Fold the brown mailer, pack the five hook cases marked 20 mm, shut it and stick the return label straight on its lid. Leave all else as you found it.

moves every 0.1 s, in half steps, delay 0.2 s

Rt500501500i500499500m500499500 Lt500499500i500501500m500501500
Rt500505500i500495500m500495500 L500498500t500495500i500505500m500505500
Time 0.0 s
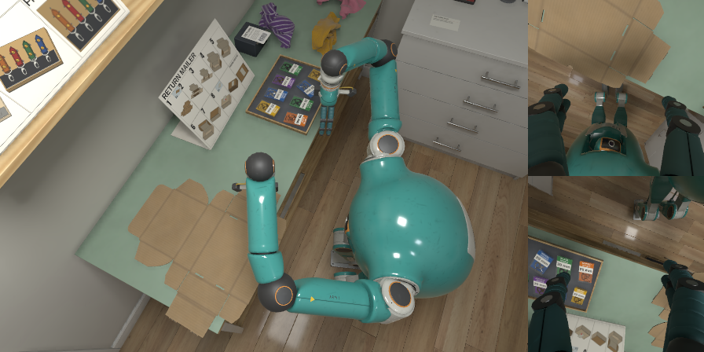C564 R542740426499600500495500400126t500425646i512574647m488574647e592718469 L491740346500600500506500600126t500575645i512426647m488426647e500711278

R500498500 L500496500i500505500m500505500e505490497
Rt500504500i500496500m500496500 Lt500495500i500505500m500505500e505488497
Rt500504500i500496500m500496500 Lt500496500i500504500m500504500
Ri500496500m500496500 Lt500496500i500504500m500504500
Rt500503500i500496500m500496500 Li500504500m500504500
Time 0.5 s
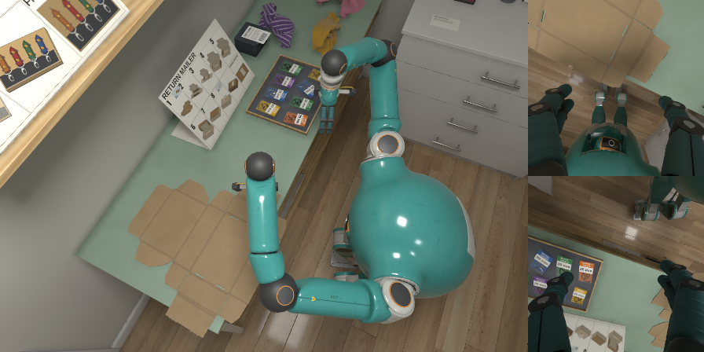C564 R542740426499600500495500400120t500431646i512568647m488568647e591718469 L491740346500600500506500600120t500569646i512432647m488432647e500710277

Rt500503500i500496500m500496500 Lt500497500i500504500m500504500
Ri500496500m500496500 Lt500497500i500504500m500504500
Rt500503499i500497499m500497499 Lt500497500i500504500m500504500
Rt500503499i500497499m500497499 Lt500497500i500504500m500504500 B500502498
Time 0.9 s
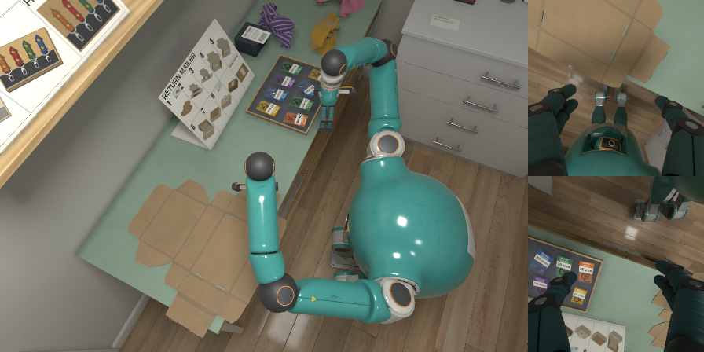C564 R542740426500600500495500400109t500435646i512562647m488562647e591718469 L491740346500600500506500600109t500564646i512438647m488438647e500710277

Rt500503500i500496500m500496500 Lt500497500i500504500m500504500 B501506495
Rt500504500i500495500m500495500 Lt500497500i500504500m500504500 B502510492
Rt500504500i500495500m500495500 Lt500497500i500504500m500504500 B503514489
Rt500504500i500495500m500495500 Lt500497500i500504500m500504500 B503519485
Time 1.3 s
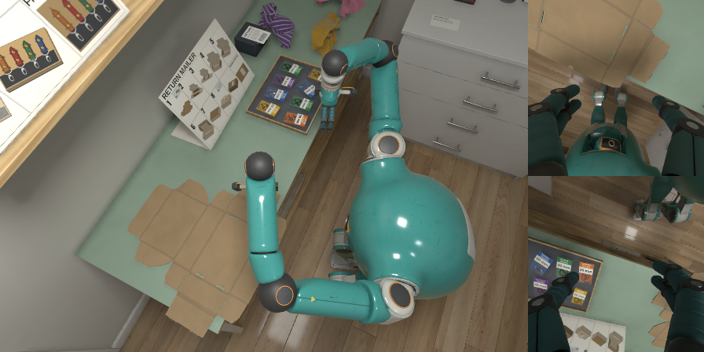C564 R543740425499600500494500400101t500439645i512557647m488557647e593718467 L491740346500600500507500600100t500560646i512443647m488443647e499710277

Rt500503500i500495500m500495500 Lt500497500i500504500m500504500 B504523482
Rt500503500i500495500m500495500 Lt500497500i500504500m500504500 B505526479
Rt500504500i500495500m500495500 Lt500496500i500504500m500504500 B506528477
Rt500504500i500495500m500495500 Lt500496500i500504500m500504500 B506531475
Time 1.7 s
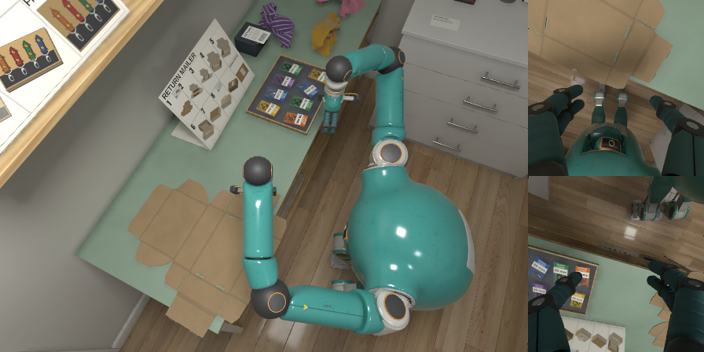C564 R545740418499600500488500401090t500444645i512551646m488551646e598718458 L490740342500600500512500599092t500557646i512448647m488448647e494710273

Rt500504500i500495500m500495500 Lt500496500i500505500m500505500 B507534473
Rt500504500i500495500m500495500 Lt500496500i500505500m500505500 B507536471
Rt500504500i500495500m500495500 Li500505500m500505500 B507537470
Rt500504500i500495500m500495500 Lt500497500i500505500m500505500 B507537470
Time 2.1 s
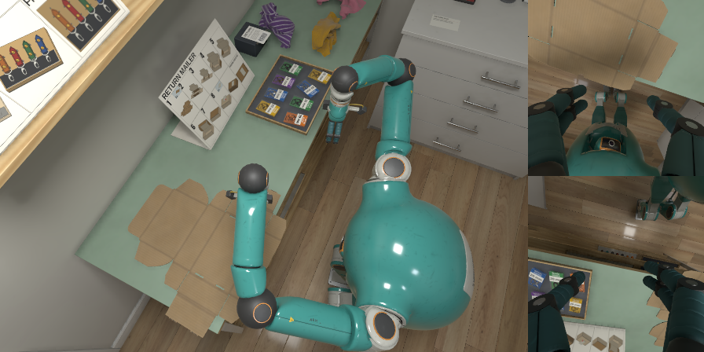C564 R548740409499600500481500402081t500448645i512546646m488546646e602718447 L487740338500600500519500598083t500553646i512452647m488452647e488710269

Rt500504500i500495500m500495500 Lt500496500i500505500m500505500 B508537470
Rt500504500i500495500m500495500 Lt500496500i500505500m500505500 B508537470
Rt500504500i500495500m500495500 Lt500496500i500505500m500505500 B507536471
Rt500504500i500495500m500495500 Lt500496500i500505500m500505500 B507535472
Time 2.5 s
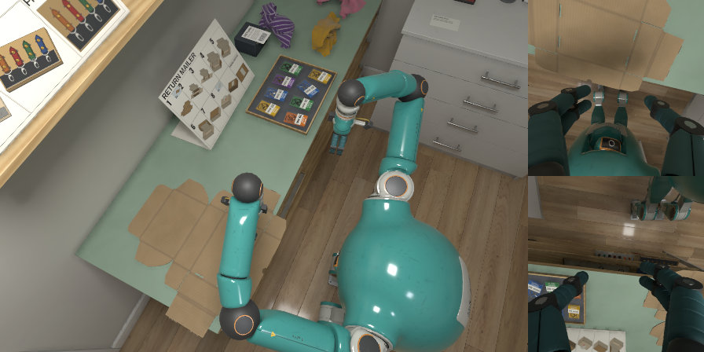C564 R551740396499600500471500404069t500453645i512540646m488540646e610718426 L483740331500600500529500596072t500548646i512458647m488458647e475710262

Rt500505500i500495500m500495500 Lt500496500i500505500m500505500 B506533473
Rt500505500i500495500m500495500 Lt500496500i500505500m500505500 B506530475
Rt500505500i500495500m500495500 Lt500495500i500505500m500505500 B506528477
Rt500505500i500495500m500495500 Lt500495500i500505500m500505500 B505525480
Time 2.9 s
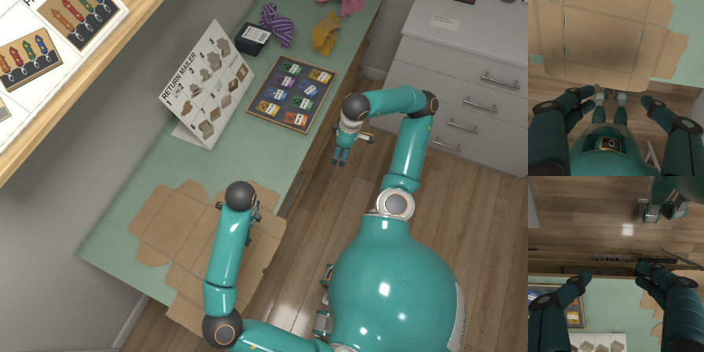C564 R553740385499600500463500407058t500458645i512534647m488534647e614718411 L479740326500600500537500593062t500543646i512464647m488464647e466710258

Rt500505500i500495500m500495500 Lt500495500i500505500m500505500 B504521483
Rt500505500i500495500m500495500 Lt500495500i500505500m500505500 B503517486
Rt500505500i500495500m500495500 Lt500495500i500505500m500505500 B502514489
Rt500505500i500495500m500495500 Lt500495500i500506500m500506500 B501509492
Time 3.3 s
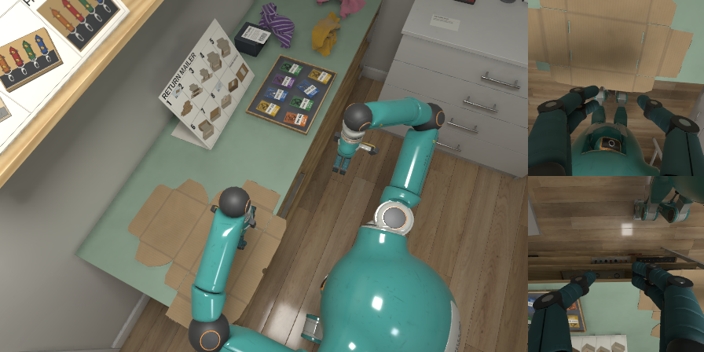C564 R553740378500600500458500409047t500464645i512528647m488528647e615718401 L477740323500600500542500591051t500537646i512470647m488470647e460710256

Rt500505500i500495500m500495500 Lt500495500i500506500m500506500 B501505496
Rt500505500i500495500m500495500 Lt500494500i500506500m500506500
Rt500505500i500495500m500495500 Lt500494500i500506500m500506500
Rt500505500i500495500m500495500 Lt500494500i500506500m500506500
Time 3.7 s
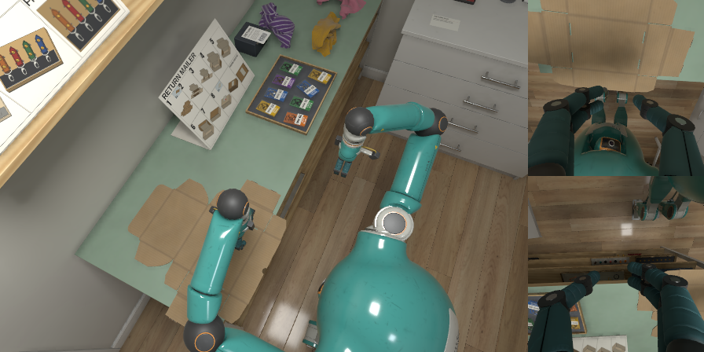C564 R553740377500600500457500410035t500470645i512522647m488522647e616718398 L476740323500600500544500590038t500531646i512476647m488476647e458710256

Rt500505500i500495500m500495500 Lt500494500i500506500m500506500
Rt500505500i500495500m500495500 Lt500494500i500506500m500506500
Rt500505500i500495500m500495500 Lt500494500i500506500m500506500
Rt500505500i500495500m500495500 Lt500494500i500506500m500506500
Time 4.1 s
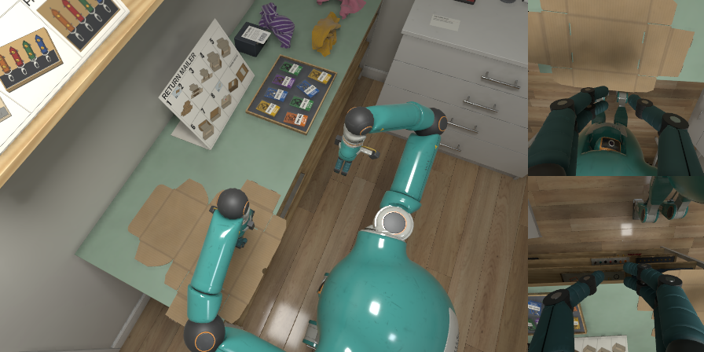C564 R553740377500600500457500410025t500476645i512517647m488517647e616718398 L476740323500600500543500590025t500525646i512483647m488483647e458710256

Rt500505500i500495500m500495500 Lt500494500i500505500m500505500
Rt500505500 Lt500494500
Rt500505500 Lt500494500
Rt500505500 Lt500498499i500501499m500501499
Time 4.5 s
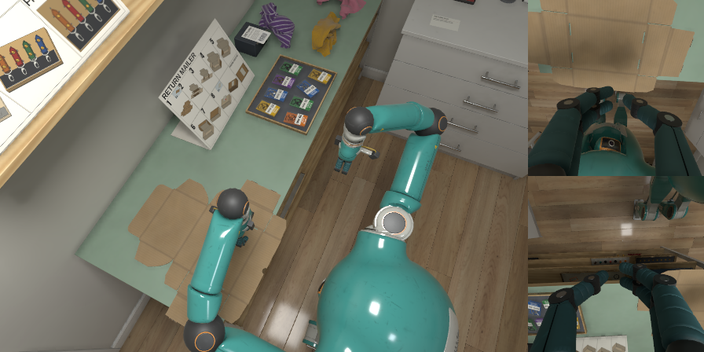C564 R553740377500600500457500410013t500482645i512512647m488512647e616718398 L476740323500600500543500590011t500517646i512489647m488489647e458710256

Rt500505500 L502500501t500496498i500503498m500503498
Rt500502499i500497499m500497499 L503502503503502497500t500497500i500500499m500500499
Rt500505497i500495498m500495498 L509506506504506493500i500499501m500499501
Rt500501500i500500501m500500501 L512508509505506489500e497504497
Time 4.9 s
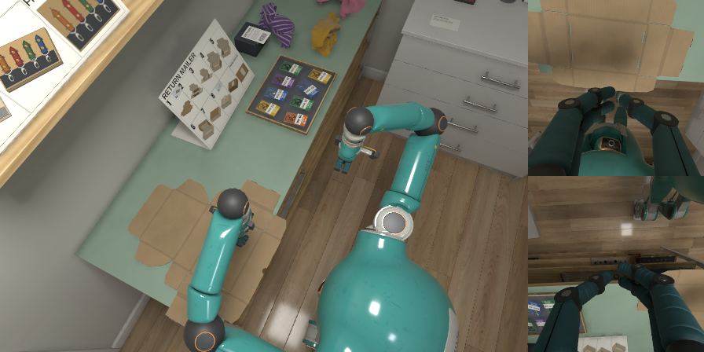C564 R553740377500600500457500410005t500488645i512510646m488510646e616718398 L477740323501600501544499590003t500512645i512491646m488491646e458710255

Ri500502501m500502501 L517510513508508486500e496502493
L521510516511510482500e493506488
L525512517514512479500e490510489
L530510520516512477500e489514487
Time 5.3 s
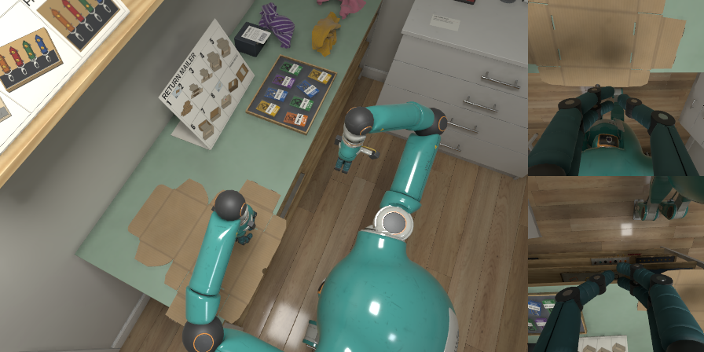C564 R553740377500600500457500410004t500489645i512510647m488510647e616718398 L480742326512599506549489587004t500511646i512490647m488490647e457711254

L533508523519512474500e489514487
L535504526520512470500e488518484
L537500526525512467500e487516486
L538494529528512466500e487516480
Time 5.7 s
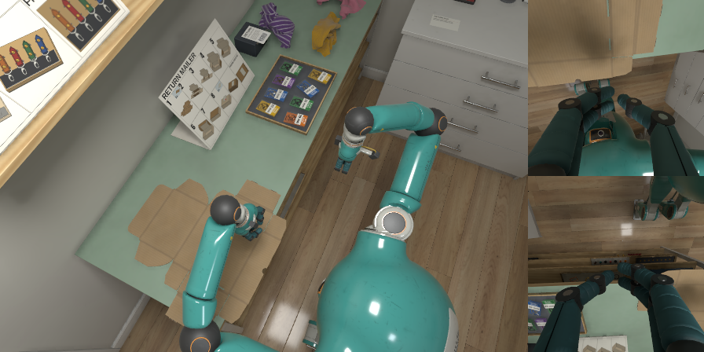C564 R553740377500600500457500410004t500489645i512510647m488510647e616718398 L488743331531593517552468579004t500511646i512490647m488490647e454714252

L537488531531508463500e485520478
L535482534533504461500e485524479
L526476536535500462500e485524478
L519468536537496460500e485526478
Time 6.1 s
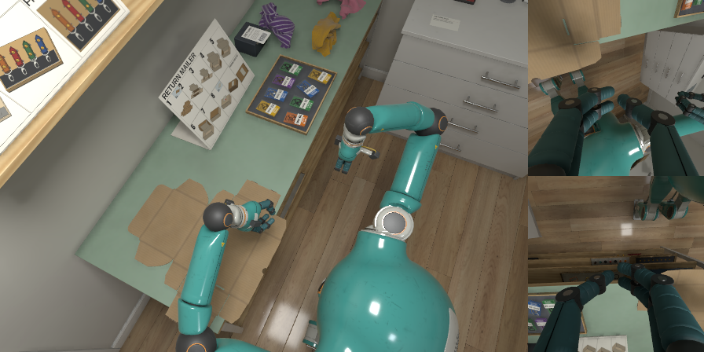C564 R553740377500600500457500410004t500489645i512510647m488510647e616718398 L497741338556576533544439565004t500511646i512490647m488490647e451718248

L509460537537490460500e484530473
L494458540539484461500e485530471
L477456541539478461500e487524470
L458460541537470462500e487528470
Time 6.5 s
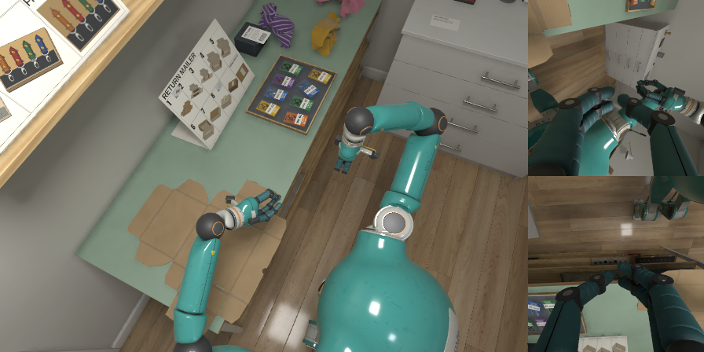C564 R553740377499600500457500410004t500489645i512510647m488510647e616718398 L500733346570549552522416549004t500511646i512490647m488490647e449722244

L440464540532464465500e488532468
L422474537530456466500e490530466
L403486532525450469500e489528464
L386504524517444474500e491528463
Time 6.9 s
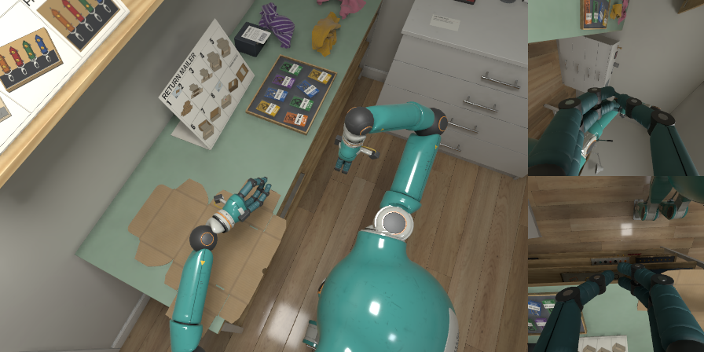C564 R553740377499600500457500410004t500489645i512510647m488510647e616718398 L487723356560509579484404523004t500511646i512490647m488490647e446729236

L372522516510440476500e493528465
L365544504502438478500
L360566490492436481500
L360586474484434483500e498524462
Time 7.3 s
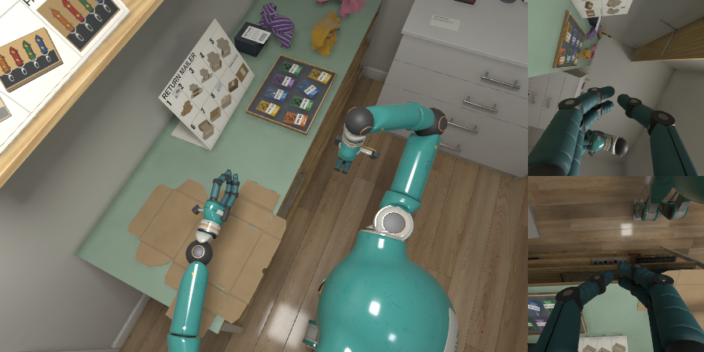C564 R553740377500600500457500410004t500489645i512510647m488510647e616718398 L459727361521495598461408503004t500511646i512490647m488490647e444736228

L366600459475436485500e498522467
L379600448471438486500e500516469
L390584438471440484500e501504480
L397550429482440466500e502500478
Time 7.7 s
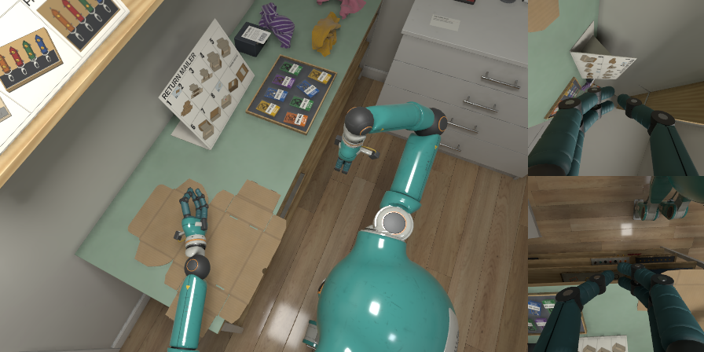C564 R553740377500600500457500410004t500489645i512510647m488510647e616718398 L432745354479509597452412497004t500511646i512490647m488490647e444739223

L408498432506442437500
L429450446530448417500
L451424458544454410500
L469424461548460411500
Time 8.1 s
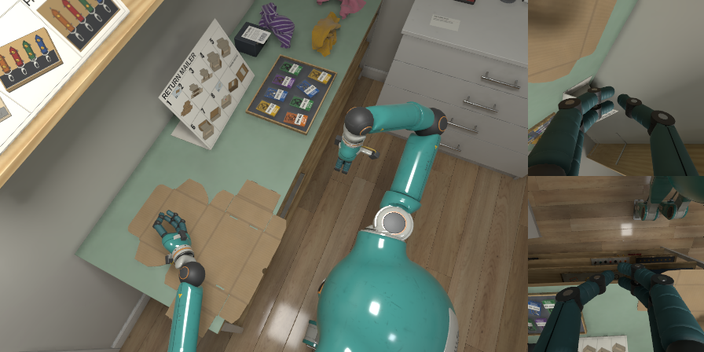C564 R553740377500600500457500410004t500489645i512510647m488510647e616718398 L410752339448528580429434476004t500511646i512490647m488490647e444740218

L478434459545464415500
L479462447531464421500
L478508428506464437500
L479548414483470454500
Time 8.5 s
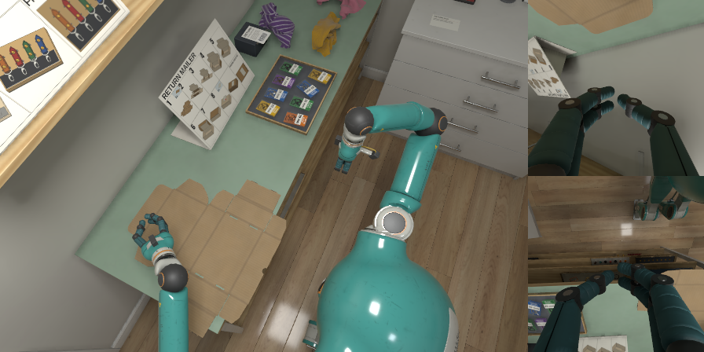C564 R553740377500600500457500410004t500489645i512510647m488510647e616718398 L402737328446542573422508438004t500511646i512490647m488490647e445735214

L484562411472478466500
L494562414468482471500e503500480
L503554418468484473500
L509546426472488474500
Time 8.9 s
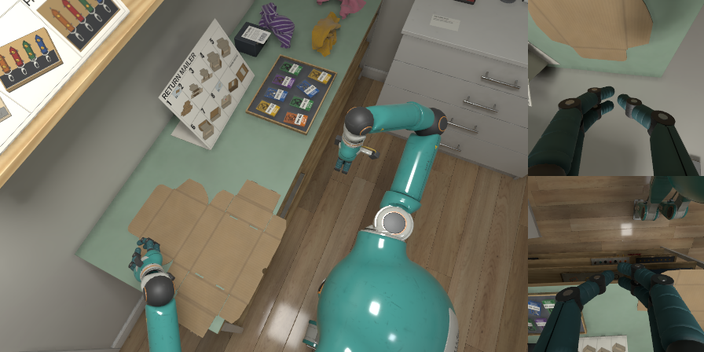C564 R553740377499600500457500410004t500489645i512510647m488510647e616718398 L399750309449568554439516422004t500511646i512490647m488490647e447734208

L512538431475490477500
L512532437476492479500
L514526446480492480500
L514520454484494483500
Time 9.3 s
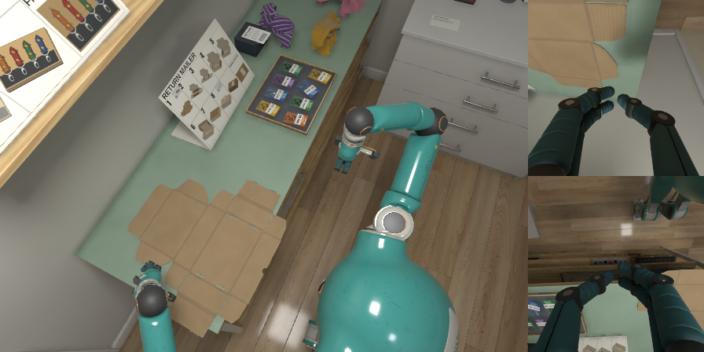C564 R553740377500600500457500410004t500489645i512510647m488510647e616718398 L401759293459584535448510415004t500511646i512490647m488490647e448733204

L514514462485496486500
L510510470488498489500
L508506479492498492500
L505506487
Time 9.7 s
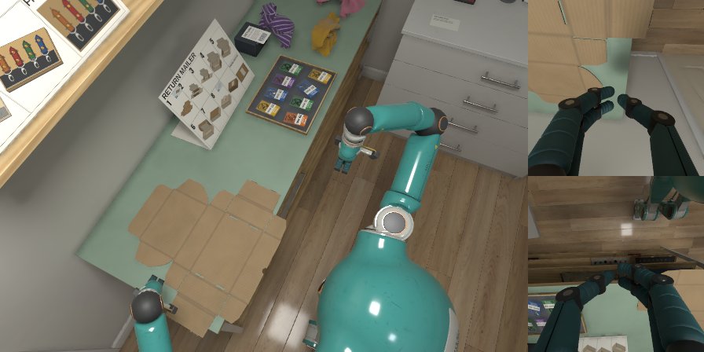C564 R553740377500600500457500410004t500489645i512510647m488510647e616718398 L404762285467591525452507413004t500511646i512490647m488490647e448732203

hold
L500500500498500499500
hold
hold
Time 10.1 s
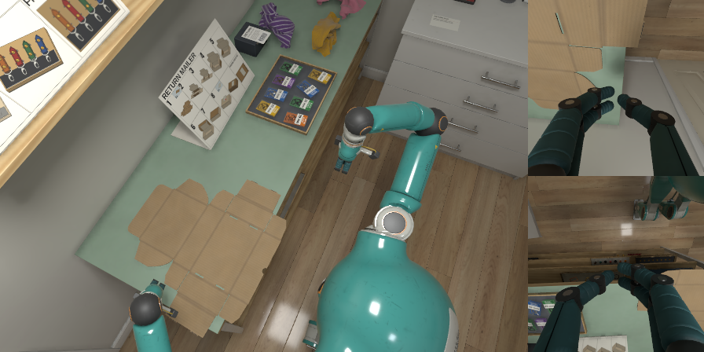C564 R553740377500600500457500410004t500489645i512510647m488510647e616718398 L405763282469593522453505412004t500511646i512490647m488490647e448732202

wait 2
R499500498498498501500
R497502495496496501500
R494504490493494502500
R491504487488492505500
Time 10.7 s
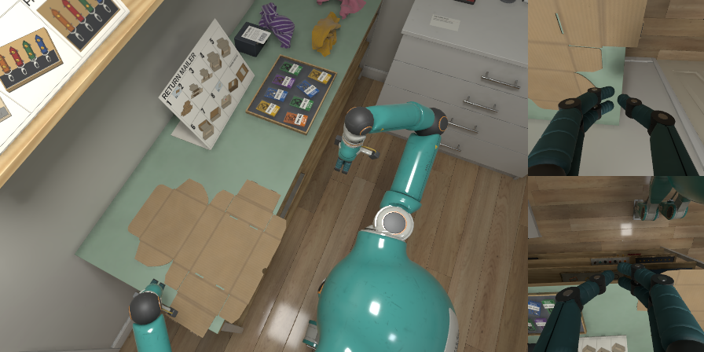C564 R553740376499600499458499409004t500489645i512510647m488510647e616718398 L405763282469593522453505412004t500511646i512490647m488490647e448732203

R491504485486490507500
R491504481483490508500
R488504476481488509500e504510501
R484502473479486511500e501512502
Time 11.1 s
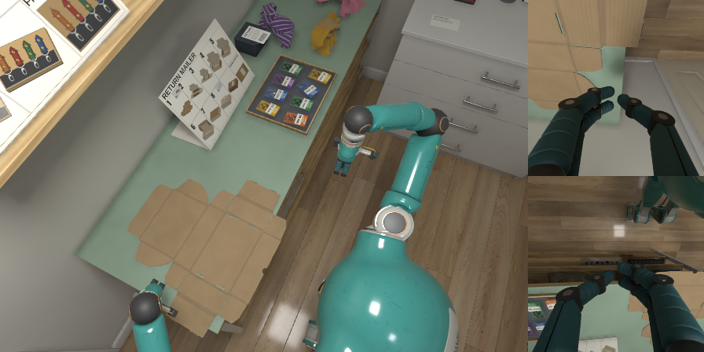C564 R551741373496599490464489407004t500489645i512510647m488510647e618718397 L405763282469593522453505412004t500511646i512490647m488490647e448732203

R480500472476484514500e504512501
R479496470473484518500
R476492467470484521500
R474490466467484522500
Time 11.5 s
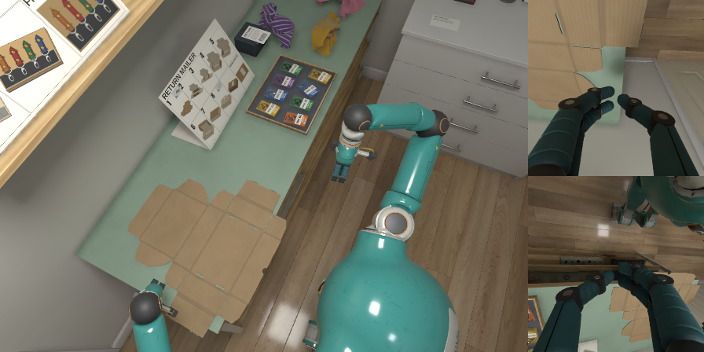C564 R548741368490596475475474407004t500489645i512510647m488510647e618720398 L405763282469593522453505412004t500511646i512490647m488490647e448732203

R471484468466484526500e510518501
R468478471465486530500e510522503
R465470474462488535500e510522501
R462464480461492539500e515526500
